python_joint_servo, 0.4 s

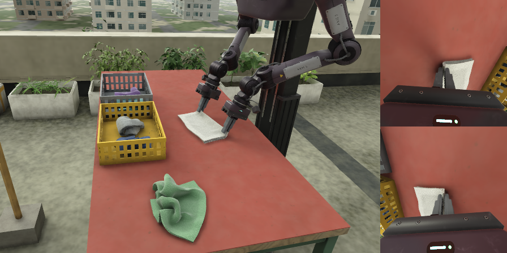R joints -34 14 -32 101 25 -40 102, 267 -109 828, 41 4 -91, -91 0 -41, 4. L joints -34 15 -34 101 25 -40 104, 265 112 828, 41 -3 -91, 91 1 41, 4. Torso joints 941. Base. Camera 887 976 1391, -41 -78 -47, -90 44 5
right.servo_j([-0.595, 0.239, -0.566, 1.760, 0.429, -0.701, 1.778])
right.gripper.move(0.004)
left.servo_j([-0.588, 0.266, -0.587, 1.763, 0.440, -0.707, 1.815])
left.gripper.move(0.004)
torso.move(0.941)
base.move(0.000, 0.000, 0.000)

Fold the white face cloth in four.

right.servo_j([-0.613, 0.248, -0.564, 1.775, 0.430, -0.705, 1.778])
right.gripper.move(0.022)
left.servo_j([-0.594, 0.272, -0.598, 1.772, 0.453, -0.719, 1.814])
left.gripper.move(0.022)
